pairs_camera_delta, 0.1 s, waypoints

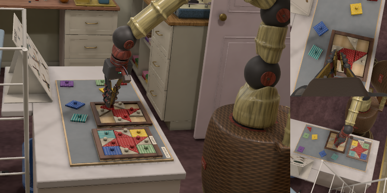R -130 13 1785, -22 75 62, 88 -13 46, 9. Camera 795, 8 -92 -39

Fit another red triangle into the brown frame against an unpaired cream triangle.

position x=-1 y=+12 z=+4 rotation rx=-0.1 ry=-0.4 rz=+0.1 grip=-1
